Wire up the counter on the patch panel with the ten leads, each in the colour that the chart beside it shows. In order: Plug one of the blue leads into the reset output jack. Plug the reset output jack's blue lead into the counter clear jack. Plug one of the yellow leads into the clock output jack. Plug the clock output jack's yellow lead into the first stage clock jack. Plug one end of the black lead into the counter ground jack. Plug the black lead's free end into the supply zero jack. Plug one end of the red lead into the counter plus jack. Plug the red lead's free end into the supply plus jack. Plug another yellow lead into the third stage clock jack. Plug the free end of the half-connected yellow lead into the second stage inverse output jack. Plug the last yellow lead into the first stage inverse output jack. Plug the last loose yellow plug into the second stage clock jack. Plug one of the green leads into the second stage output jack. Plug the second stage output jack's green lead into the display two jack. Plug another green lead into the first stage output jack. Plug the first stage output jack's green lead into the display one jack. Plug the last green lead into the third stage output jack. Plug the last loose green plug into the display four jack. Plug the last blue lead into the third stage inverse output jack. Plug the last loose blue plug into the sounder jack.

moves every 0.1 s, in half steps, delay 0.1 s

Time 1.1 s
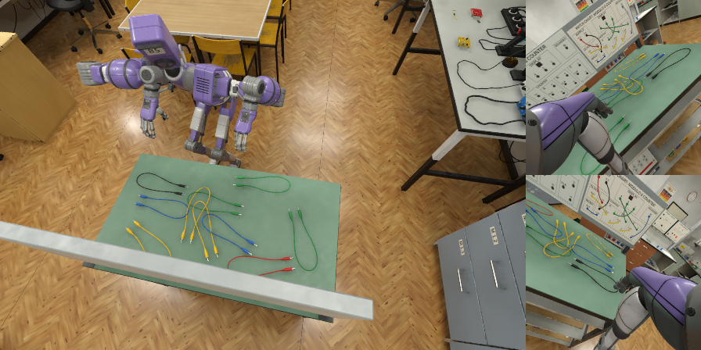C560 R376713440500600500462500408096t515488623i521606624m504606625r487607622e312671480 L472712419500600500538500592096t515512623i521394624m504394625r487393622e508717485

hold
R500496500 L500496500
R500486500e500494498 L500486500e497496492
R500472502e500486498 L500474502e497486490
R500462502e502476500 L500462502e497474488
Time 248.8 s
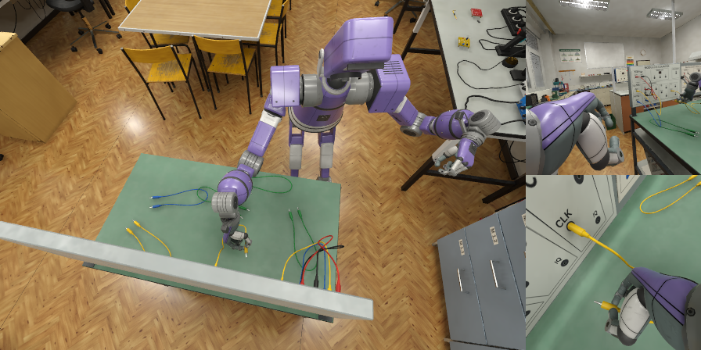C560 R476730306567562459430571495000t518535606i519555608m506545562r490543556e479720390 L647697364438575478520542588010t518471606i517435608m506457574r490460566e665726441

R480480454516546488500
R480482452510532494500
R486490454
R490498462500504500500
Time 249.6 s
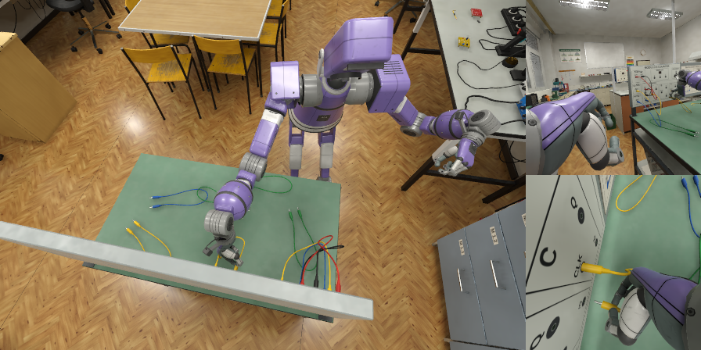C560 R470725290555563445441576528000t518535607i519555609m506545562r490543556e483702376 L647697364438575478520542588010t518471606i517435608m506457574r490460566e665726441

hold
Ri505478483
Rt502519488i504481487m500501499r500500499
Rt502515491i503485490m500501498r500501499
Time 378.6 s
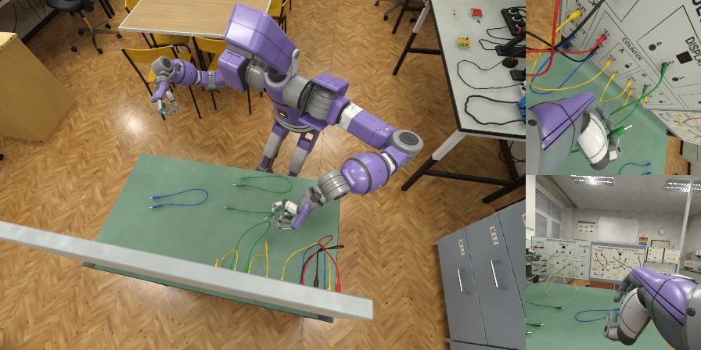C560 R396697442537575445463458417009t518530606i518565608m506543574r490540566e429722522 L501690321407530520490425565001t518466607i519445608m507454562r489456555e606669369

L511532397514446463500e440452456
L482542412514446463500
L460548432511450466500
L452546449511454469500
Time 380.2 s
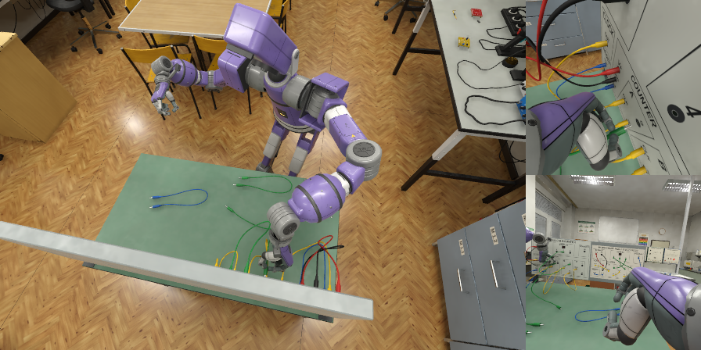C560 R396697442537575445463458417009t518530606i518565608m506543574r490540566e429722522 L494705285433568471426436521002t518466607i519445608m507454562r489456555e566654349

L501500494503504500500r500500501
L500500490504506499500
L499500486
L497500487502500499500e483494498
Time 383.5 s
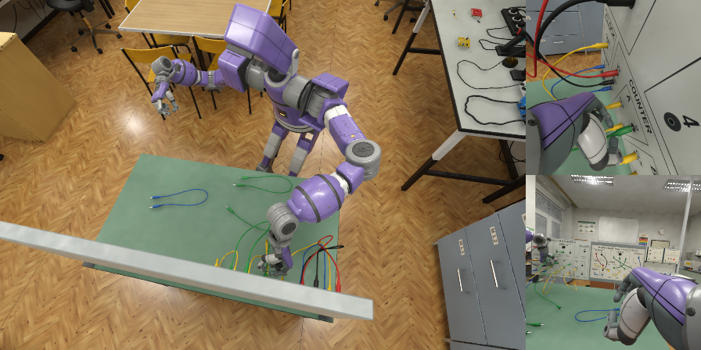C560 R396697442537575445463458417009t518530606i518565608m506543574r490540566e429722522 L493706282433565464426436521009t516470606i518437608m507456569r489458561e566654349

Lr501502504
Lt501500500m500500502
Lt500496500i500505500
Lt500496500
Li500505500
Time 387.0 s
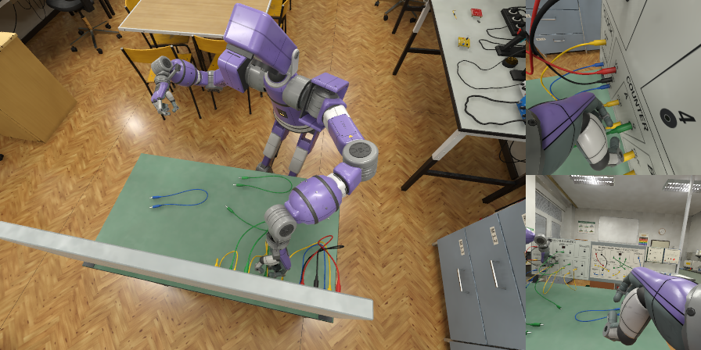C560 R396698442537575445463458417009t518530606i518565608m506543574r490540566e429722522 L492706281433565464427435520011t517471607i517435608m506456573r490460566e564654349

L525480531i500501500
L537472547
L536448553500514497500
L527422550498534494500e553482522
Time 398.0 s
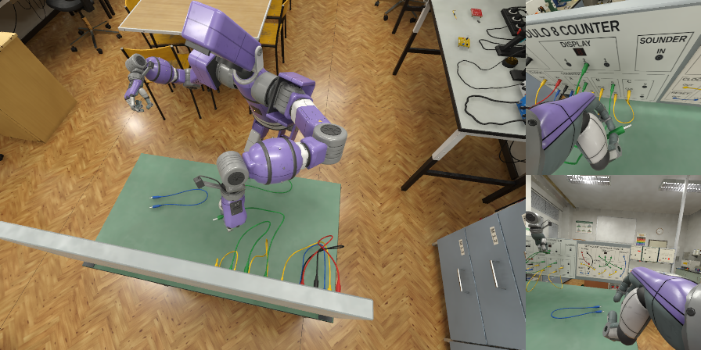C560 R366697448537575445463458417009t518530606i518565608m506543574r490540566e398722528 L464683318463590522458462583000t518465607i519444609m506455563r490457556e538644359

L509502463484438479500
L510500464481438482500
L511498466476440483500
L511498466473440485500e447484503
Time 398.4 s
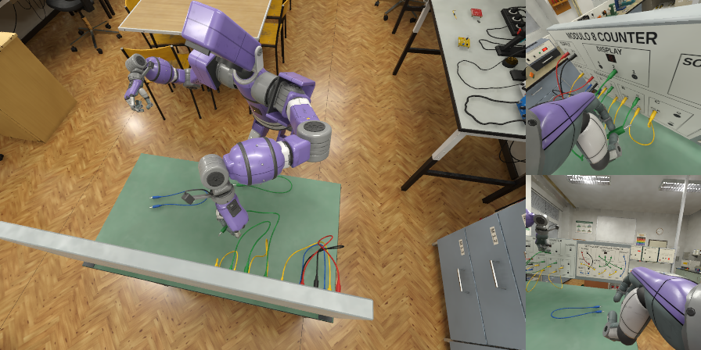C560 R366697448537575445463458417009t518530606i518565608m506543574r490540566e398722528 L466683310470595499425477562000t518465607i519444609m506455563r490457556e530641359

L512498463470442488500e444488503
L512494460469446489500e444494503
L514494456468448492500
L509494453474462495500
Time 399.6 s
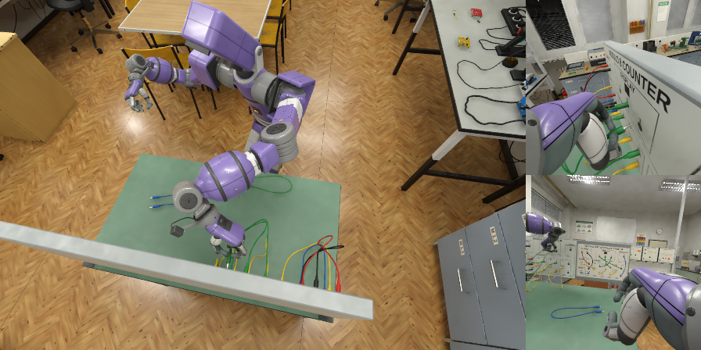C560 R366697448537575445463458417009t518530606i518565608m506543574r490540566e398722528 L470681289493591459401499516000t518465607i519444609m506455563r490457556e507642359

hold
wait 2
L498500497502506499500
L495500496503512500500
L494498495503514500500
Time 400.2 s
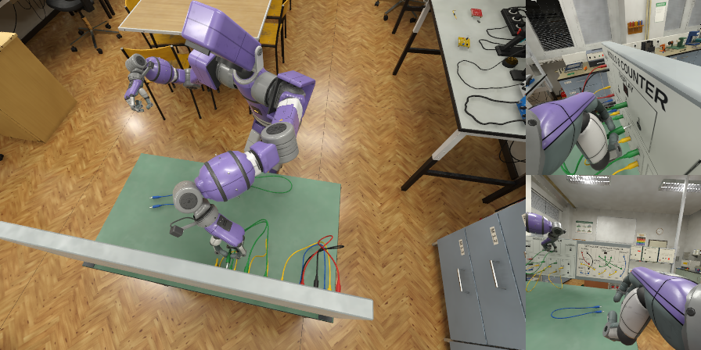C560 R366697448537575445463458417009t518530606i518565608m506543574r490540566e398722528 L469681289492591459402499519000t518465607i519444609m506455563r490457556e507642359

L495498494502512499500
L495498491502508499500
L497500490
L497500490
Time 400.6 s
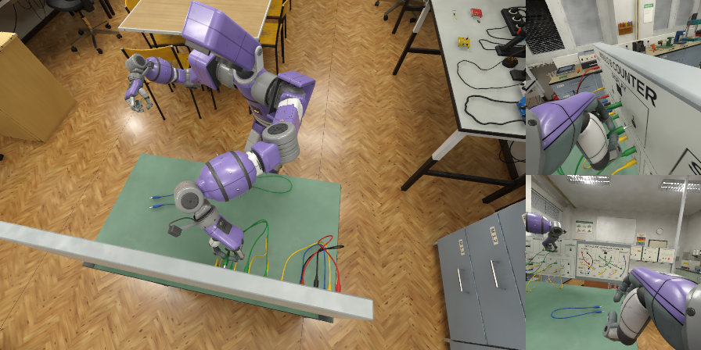C560 R366697448537575445463458417009t518530606i518565608m506543574r490540566e398722528 L468681288489592461403499526000t518465607i519444609m506455563r490457556e508642359

L498500491
L498498494498500501500t502480486i504520485m500499499r500500499
L498496494t501484490i503516489m500499498
L499496496t500488493i502512492
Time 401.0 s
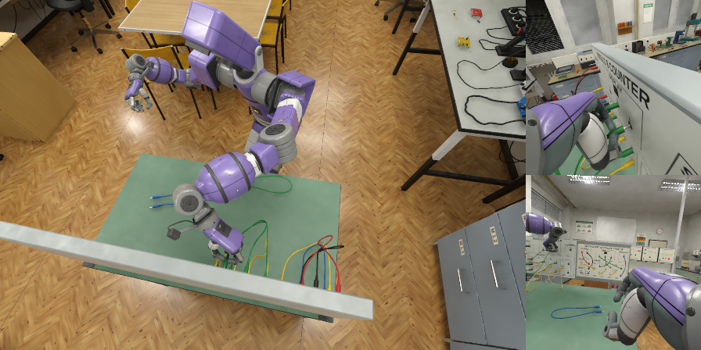C560 R366697448537575445463458417009t518530606i518565608m506543574r490540566e398722528 L468681286489591461403499526001t518465607i519444609m506455563r490457555e506643359

L499498498497500500500
Li502513491m500500501
L497498500t502485491i502516489
Lt502483489i502518487r500500501
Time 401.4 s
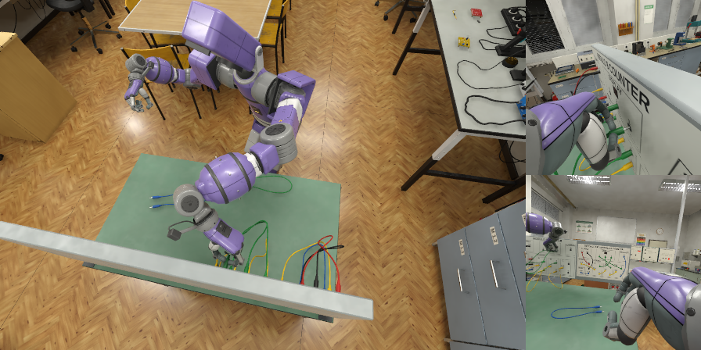C560 R366697448537575445463458417009t518530606i518565608m506543574r490540566e398722528 L468681285489591460403499526001t517465607i520444609m506454562r490457555e506643359

hold
Lt501487492i503514490m500500499r500499500
hold
Lt501489494i502513492r500500499
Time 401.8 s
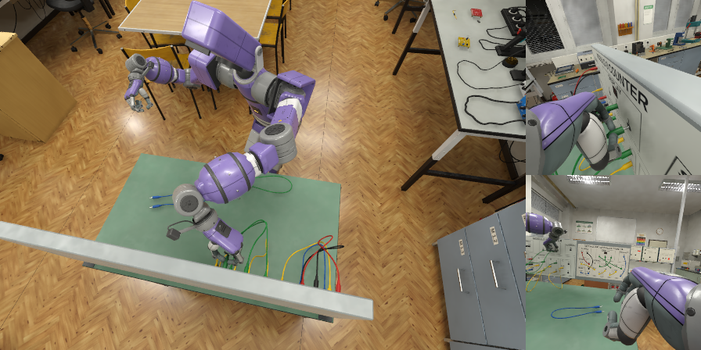C560 R366697448537575445463458417009t518530606i518565608m506543574r490540566e398722528 L468681285489591460403500526001t517465607i519444609m506454562r490456555e506643359

Lm500500501r500501500
Lt502487493i503515490
Lt502484491i502517488
Lt503483490i503518487
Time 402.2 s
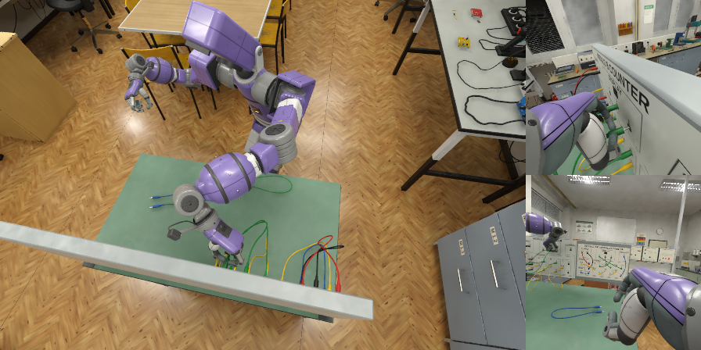C560 R366697448537575445463458417009t518530606i518565608m506543574r490540566e398722528 L468680285489591460403499526001t517465607i519444609m506454562r490457555e506643359

Lt502486492i503515490
Lt502488493i503513491
L499498496494500499500
L497496490487500500500
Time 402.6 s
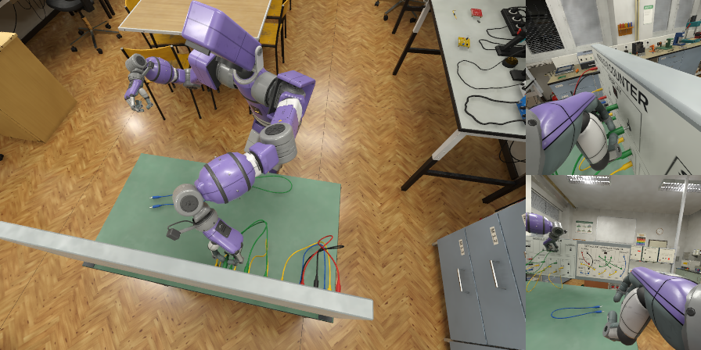C560 R366697448537575445463458417009t518530606i518565608m506543574r490540566e398722528 L468680285489591460403500526001t517465607i519444609m506454563r490457555e506643359

L499496486486500501500t501488494
L498498484488500501500t501486492i503515489
L499500488494500502500t503484491i504517488
Lt504481489i504519486
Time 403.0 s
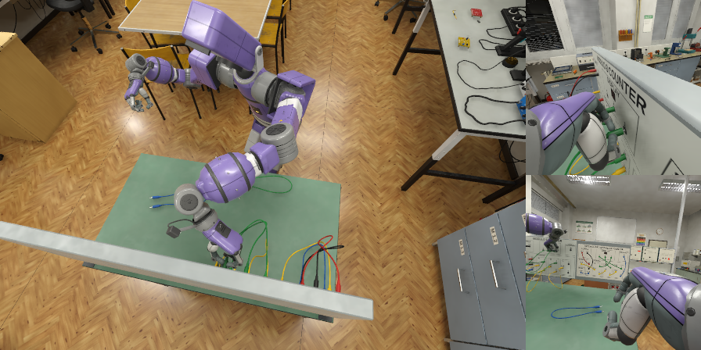C560 R366697449537575445463458417009t518530606i518565608m506543574r490540566e398722528 L467680283489587452403502526001t516465607i519444609m506454563r490457555e507643359

L499500496498500501500t505479487i505521484
L499500496t505477485i505522482
Lt506476484i506523481
Lt504481488i504519486
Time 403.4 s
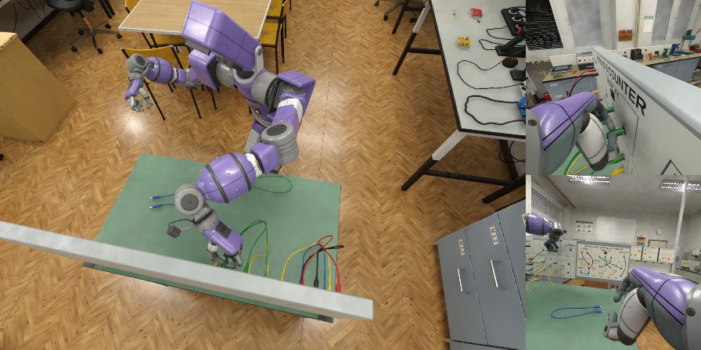C560 R366697449537575445463458417009t518530606i518565608m506543574r490540566e398722528 L467680283488586451403501526001t516465607i518444609m506454563r490457555e507643358

L500500497t501493497i501507496
L501500502t500501500i500499500
Lt500502500e500492503
L501500502t500503500i500498500
L502500506t500503500i500497500
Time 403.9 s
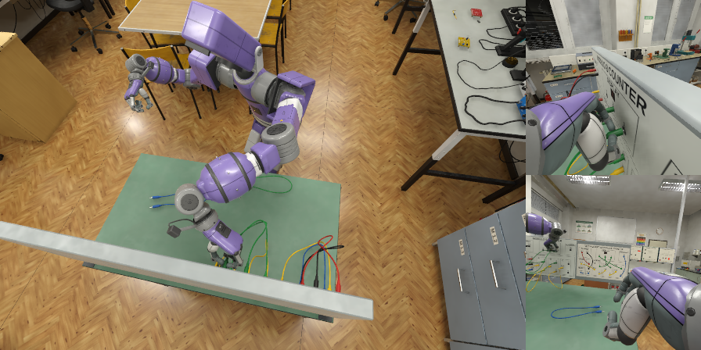C560 R366698448537575445463458417009t518530606i518565608m506543574r490540566e398722528 L467680283488586451403501526003t515467607i518443609m506454563r490457555e507643359

L503500513t500505500i499494499m500501502r500501502
L505500516t501502500m500502506r500501505
L504500518t502500500m500502507r500501505
L501506514m500501507r500501505
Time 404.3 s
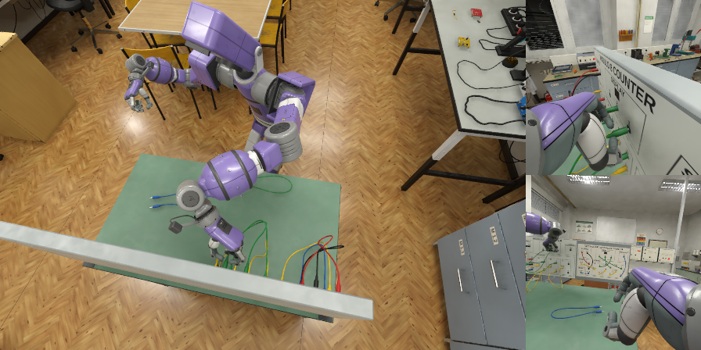C560 R366697448537575445463458417009t518530606i518565608m506543574r490540566e398722528 L468680285488586451403501526009t516471607i518438608m506456566r490458558e509642359

L500510510m500500506r500501505
L501508504m500500502r500501505
Lm500500502r500501504
Lm500500502
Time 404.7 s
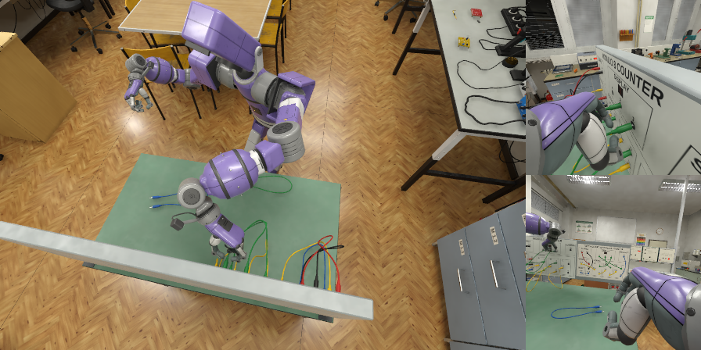C560 R366697448537575445463458417009t518530606i518565608m506543574r490540566e398722528 L468681287488586451403501526008t517469607i518437608m506457572r490459565e511641359

Lt500495500i501506500
hold
hold
Li500506500
Lt500499500i500506500
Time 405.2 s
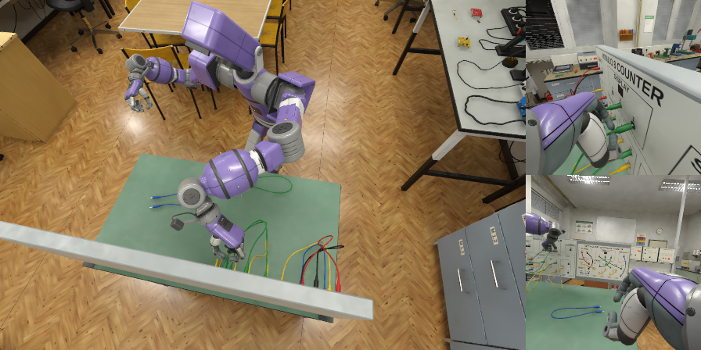C560 R366697448537575445463458417009t518530606i518565608m506543574r490540566e398722528 L468681287488586451403501526000t517465607i519442608m506457574r490460566e511642359

Lt500499499i501506499
Lt500502500i500502499
Lt501495496i502507495m500500499r500500499
Lt502488493i503513491m500500497r500500497
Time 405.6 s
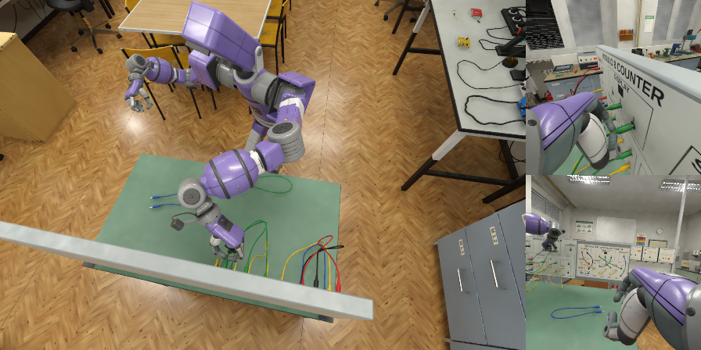C560 R366697448537575445463458417009t518530606i518565608m506543574r490540566e398722528 L468681287488586451403501526000t517465607i519446609m506457574r490460566e511642359

Lt502483490i503517488
L498500497i503516489m500500497r500500497
L497500492m500500497r500500497
L496500485m500500497
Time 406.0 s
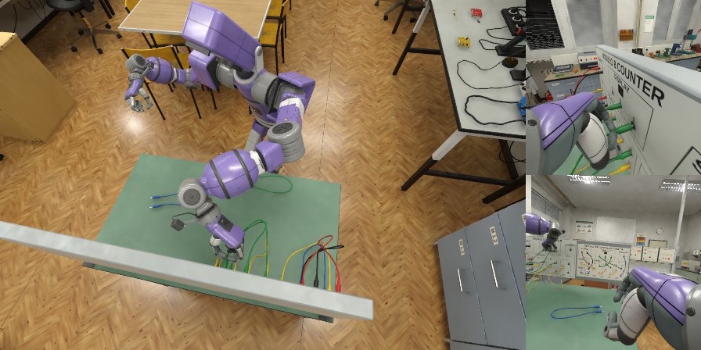C560 R366697448537575445463458417009t518530606i518565608m506543574r490540566e398722528 L468681287488587451403501526000t518463605i519447608m506457571r490460563e511642359

L494500479m500500497r500500497
L493500478m500500497r500499497
L493500478
L493500475498500501500m500500497r500499497
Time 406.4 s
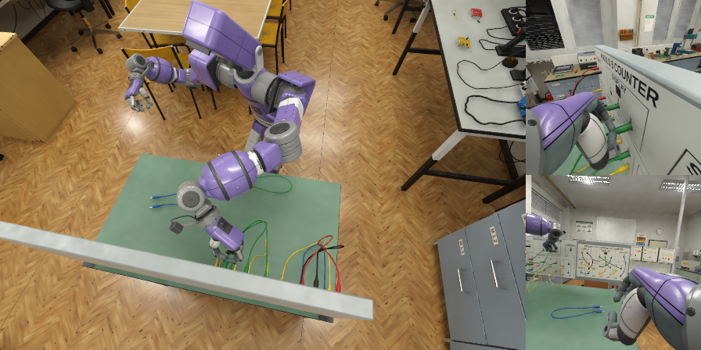C560 R366697449537575445463457417009t518530606i518565608m506543574r490540566e398722528 L468681286488587452403501525000t517463605i519447608m507457568r490459559e509643358

hold
L493500475
Lm500499498r500499499
hold
L495500481t503487493i503514490m500499500r500499500
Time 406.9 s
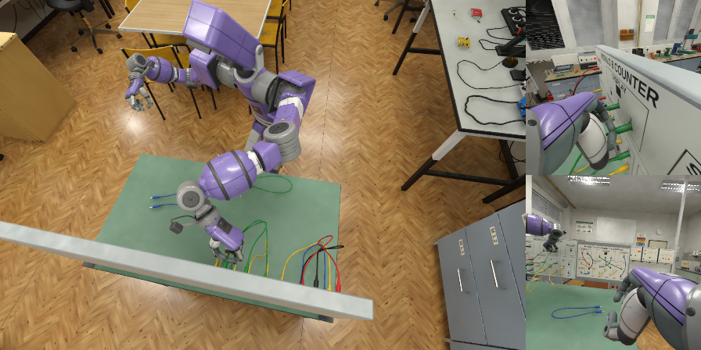C560 R366697449537575445463457417009t518530606i518565608m506543574r490540566e398722528 L468681286488587452403501525000t517463605i519447608m507456564r490458556e508643358

L498500494t502495497i501504495m500499503r500501504
L500500500t501504502i499493499m500501509r500502508
L500500503t501508502i499489500m500500506r500501507
Lt500509503i498488501m500500504r500501506
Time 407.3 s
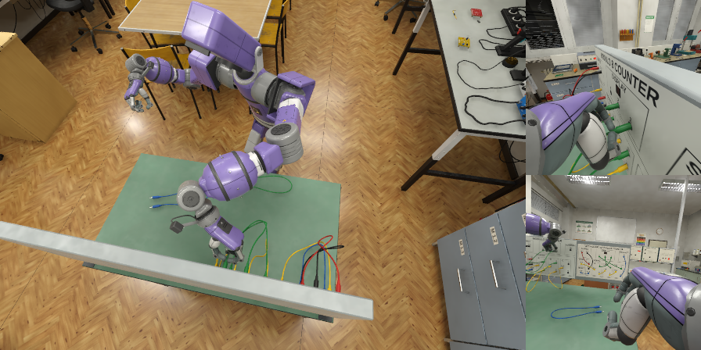C560 R366697448537575445463458417009t518530606i518565608m506543574r490540566e398722528 L468681286488586451403501525000t517464605i519444606m507456569r490459561e510642358

Lt500506501i499493501m500500502
L502494506t500502500i500498500m500501504
L505486519i500501500
L510472538e526474508
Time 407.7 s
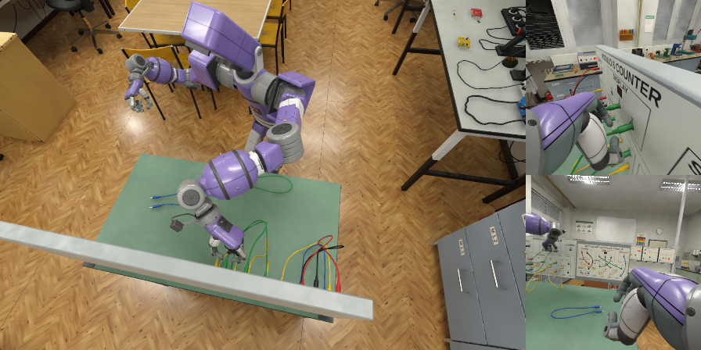C560 R366698448537575445463458417009t518530606i518565608m506543574r490540566e398722528 L468680287488586451403501525010t518471607i518435608m507457573r490460566e511642358

L516458559e537464512
L512460577500506500500e547468512
L499480590501516502500e551476511
L482514590504534502500
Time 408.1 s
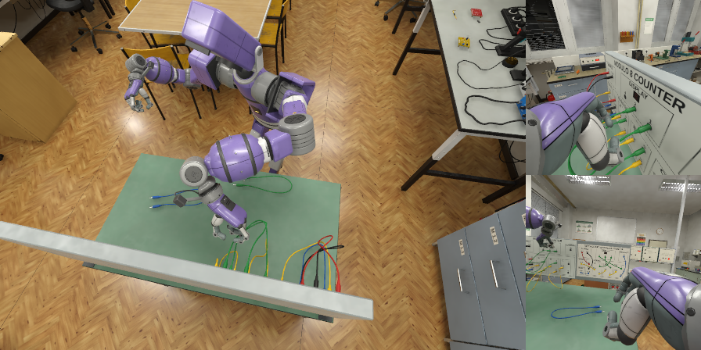C560 R366698448537575445463458417009t518530606i518565608m506543574r490540566e398722528 L470673301486586451404501529010t518471607i518435608m507457574r490460566e519636361

L466548583504552502500
L459572575504562502500
L460578572505568504500
L463576570506568505500
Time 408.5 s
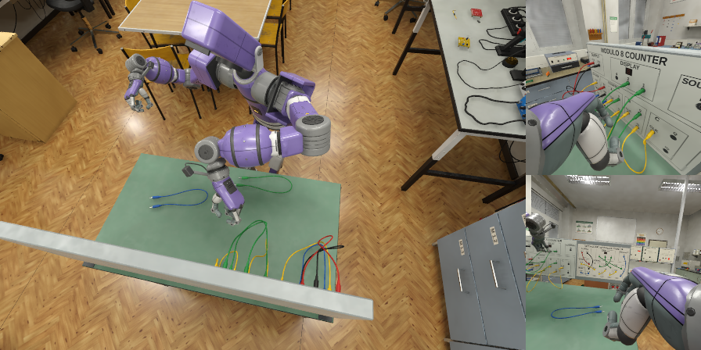C560 R366698448537575445463458417009t518530606i518565608m506543574r490540566e398722528 L462684318468587462422499562010t518471607i518436608m507457574r490460566e530637361

L467572569505568506500e555552490
L469570567504568505500
L467572569504570505500
L467572571504570505500
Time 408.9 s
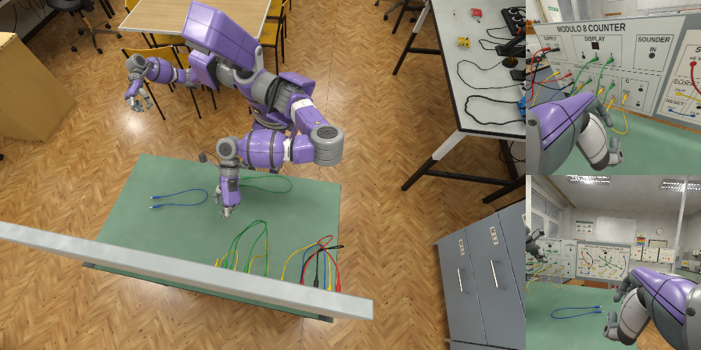C560 R366697448537575445463458417009t518530606i518565608m506543574r490540566e398722528 L454699334451586485461495592010t518471607i518436608m507457574r490460566e540647359

L467574574505570504500e532544498
L466576580505568504500e516536498
L464578584505566506500e506532495
L462580588505564506500
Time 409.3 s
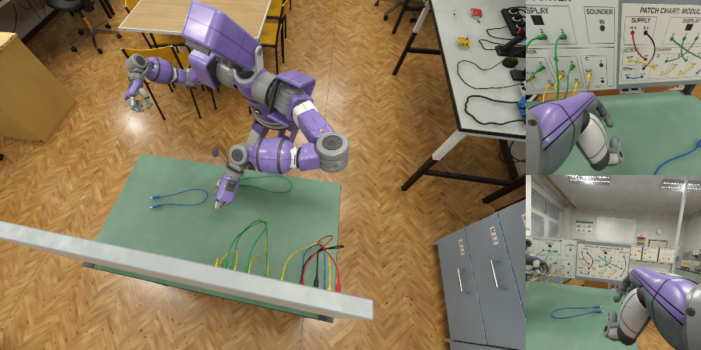C560 R366697448537575445463458417009t518530606i518565608m506543574r490540566e398722528 L446714351448585513510492599010t518471607i518436608m507457574r490460566e546656358

L461576586504558505500
L463568577502546503500
L475550555501530502500
L485530532501516502500
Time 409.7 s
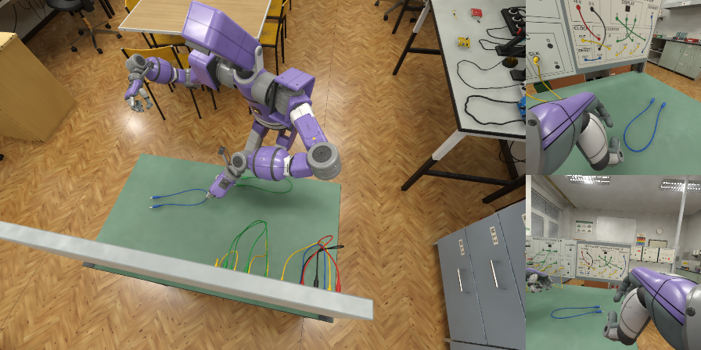C560 R366698448537575445463458417009t518530606i518565608m506543574r490540566e398722528 L438729369455583533547490588010t518471607i518436608m507457574r490460566e541663355

L493514513
hold
hold
hold
B499499504
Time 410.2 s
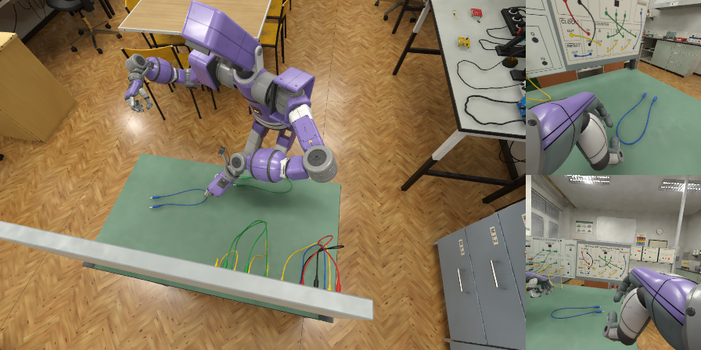C560 R366697448537575445463458417009t518530606i518565608m506543574r490540566e398722528 L437732372456582535551490586010t518471607i518436608m507457574r490460566e538666354

B495497515
B490493530
L501498502 B486489545
B482486558
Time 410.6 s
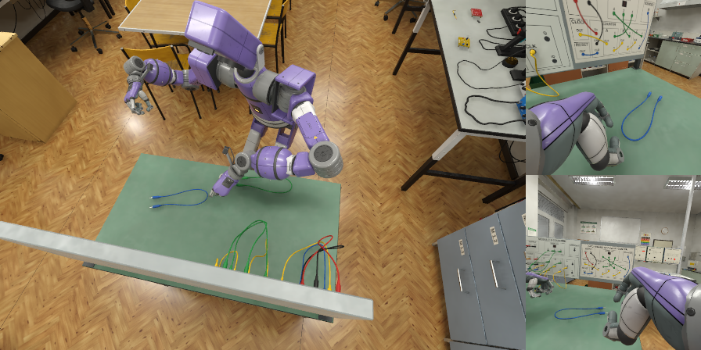C560 R368697444540575448468458415009t518530606i518565608m506543574r490540566e396722526 L443732372454582533545490589010t518471607i518436608m507457574r490460566e543666359

B479484567
B478482571
B478482571
B480483567
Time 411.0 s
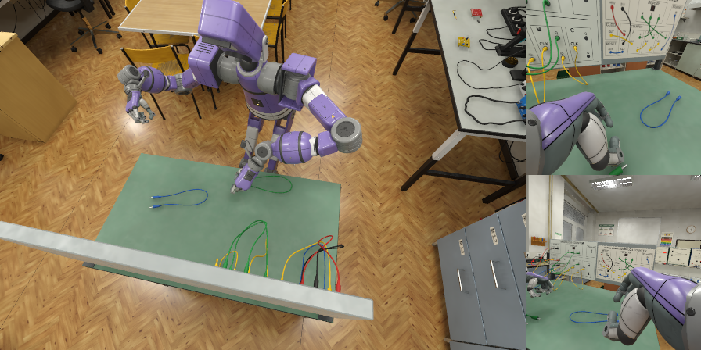C560 R375697432550575457486458410009t518530606i518565608m506543574r490540566e387722518 L463732376448582523527490596010t518471607i518436608m507457574r490460566e563666381

B482486559
B486489547
B490492533
B495496517
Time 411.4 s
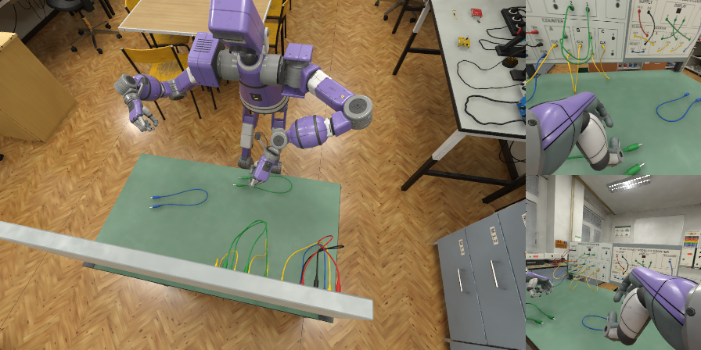C560 R382697423556575465501458409009t518530606i518565608m506543574r490540566e380722509 L478732382445582514511490599010t518471607i518436608m507457574r490460566e578666406

hold
hold
hold
hold
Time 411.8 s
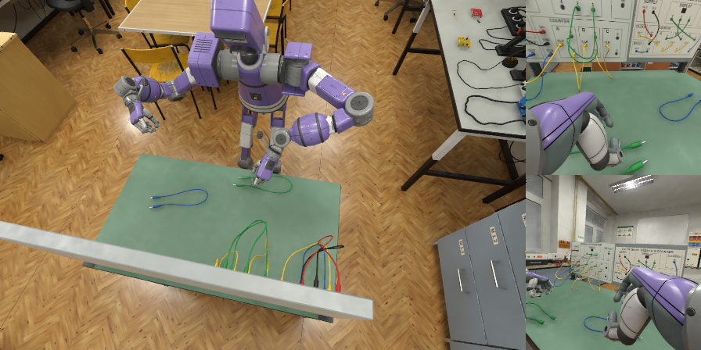C560 R383697421557575466502458409009t518530606i518565608m506543574r490540566e379722507 L480732382445582513509490599010t518471607i518436608m507457574r490460566e579666410

hold
hold
hold
L480514501
L460528503
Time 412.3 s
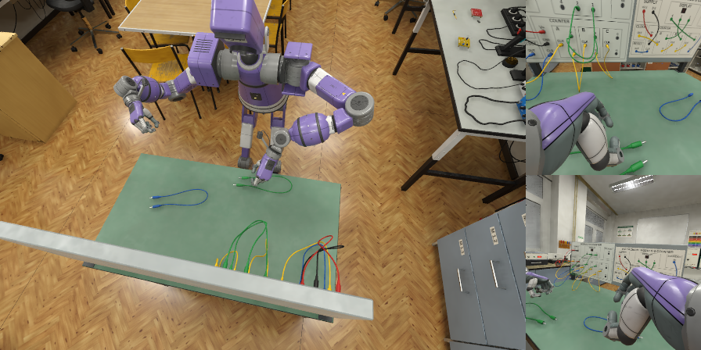C560 R383697421557575466502458409009t518530606i518565608m506543574r490540566e379722507 L480732382445582513509490599010t518471607i518436608m507457574r490460566e579666410

L448540506
L448546504
L456552504e444536472
L466552504500498500500
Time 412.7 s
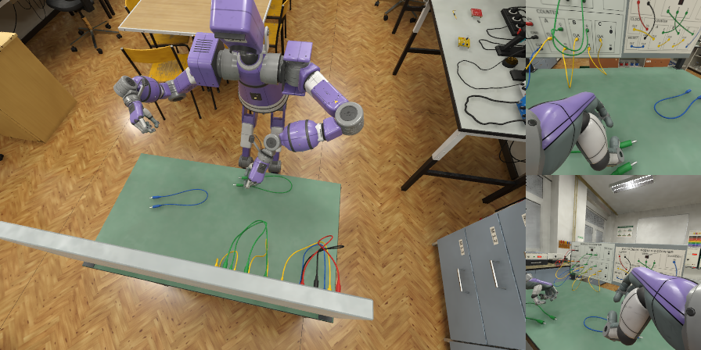C560 R383698421557575466502458409009t518530606i518565608m506543574r490540566e379722507 L470740383445583513509490599010t518471607i518436608m507457574r490460566e570672403

L478546503
L488538501
L494528499
L498522500
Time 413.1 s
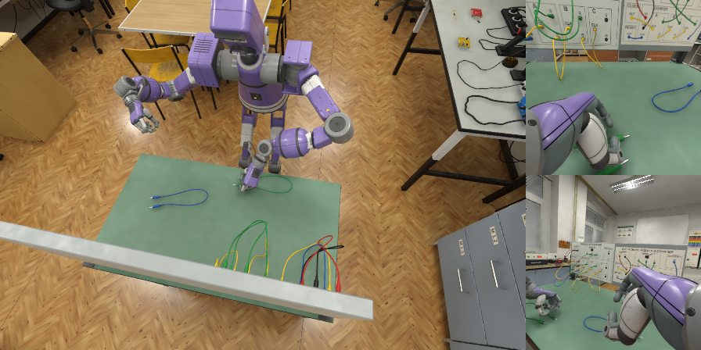C560 R383697421557575466502458409009t518530606i518565608m506543574r490540566e379722507 L465750383445583513509490599010t518471607i518436608m507457574r490460566e563679400

L500518500
L500516500t500497500i500503500
L500514500t500495500i501505500
L500512500
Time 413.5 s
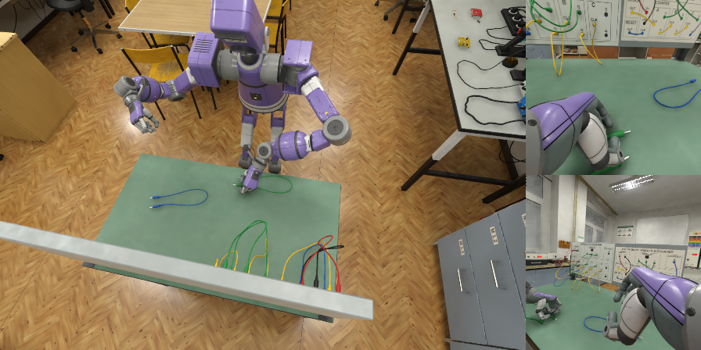C560 R383697421557575466502458409009t518530606i518565608m506543574r490540566e379722507 L464754383445583513509490599009t518471607i518436608m507457574r490460566e562683400

Li501505500
L500504500t499498500i500505500
L500504500i500505500
L500506500t499498500i500505500
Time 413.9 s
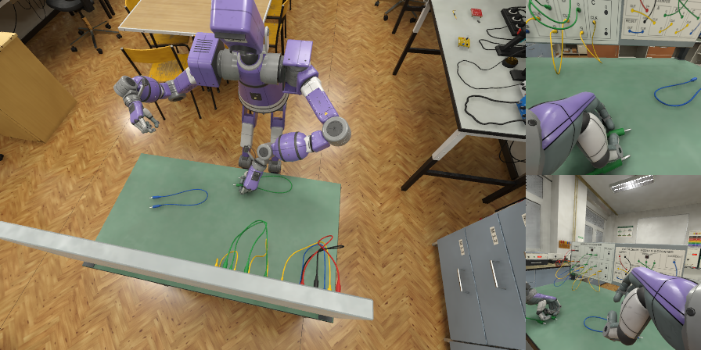C560 R383697421557575466502458409009t518530606i518565608m506543574r490540566e379722507 L464755383445582513509490599001t518466607i519442608m507457574r490460566e562684400

Lt500499498i501503498
L500506502t501492495i502509495m500500497r500500498
L500498502t501485492i503514491r500500497e500492498
L500490502502500500500t502484491i503515490m500500497
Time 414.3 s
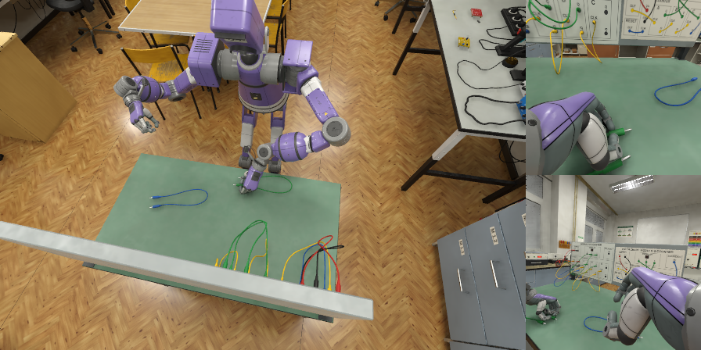C560 R383697421557575466502458409009t518530606i518565608m506543574r490540566e379722507 L464756383445583513509490599000t518466606i519444608m507457574r490460565e562684400

Lt501485492i502514491m500500497r500500497
Lt501490495i502510494m500500497r500500497
Lt500492496i501508495m500500497
Lm500500497r500499497
